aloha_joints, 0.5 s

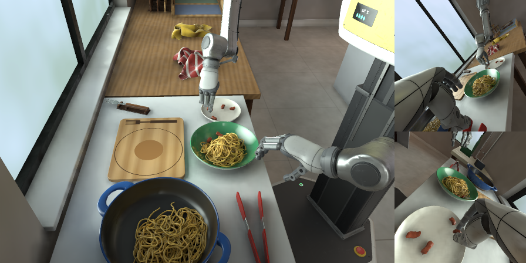R joints 24 80 -86 112 5 -4 43, 392 -355 38, 0 0 -100, 57 82 0, 1, tips 16 38 134, 18 63 136, 7 48 76, -11 43 67. L joints 12 55 -58 132 28 -25 9, 416 81 157, 18 -38 -91, -38 82 -42, 69, tips 12 -8 134, 25 -94 135, 6 -94 135, -12 -94 131. Torso joints 814. Base. Camera 816 467 705, -31 -69 -65, -92 40 2
[0.203, 0.958, -1.008, 2.307, 0.491, -0.436, 0.161, 0.67, 0.012, -0.008, 0.134, 0.025, -0.094, 0.135, 0.006, -0.094, 0.135, -0.012, -0.094, 0.131, 0.416, 1.403, -1.495, 1.947, 0.085, -0.062, 0.755, 0.01, 0.016, 0.038, 0.134, 0.018, 0.063, 0.136, 0.007, 0.048, 0.076, -0.011, 0.043, 0.067, 0.814, 0.000, 0.000, 0.000]

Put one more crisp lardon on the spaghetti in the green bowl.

[0.204, 0.957, -1.009, 2.305, 0.491, -0.435, 0.160, 0.67, 0.012, -0.009, 0.134, 0.025, -0.094, 0.135, 0.007, -0.094, 0.135, -0.011, -0.094, 0.131, 0.576, 1.412, -1.572, 2.180, 0.121, -0.303, 0.835, 0.00, 0.018, 0.046, 0.132, 0.019, 0.055, 0.134, 0.007, 0.048, 0.071, -0.011, 0.044, 0.063, 0.814, 0.000, 0.000, 0.000]
